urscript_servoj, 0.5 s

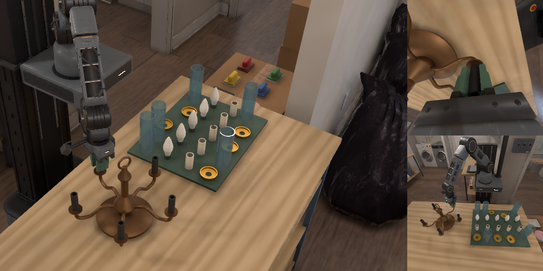R joints 41 41 101 0 38 70, 412 -309 113, 0 0 -100, -93 37 0, 20. Torso joints 588. Base. Camera 1189 -1240 1259, -33 69 -64, 87 49 9
servoj([0.7218, 0.7129, 1.7686, 0.0016, 0.6578, 1.2245])
rq_move(201)
set_torso([0.588])
set_base([0.000, 0.000, 0.0000])

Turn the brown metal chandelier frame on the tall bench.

servoj([0.8105, 0.6061, 1.9818, -0.0054, 0.5500, 1.0095])
rq_move(227)
set_base([0.000, 0.000, -0.0001])
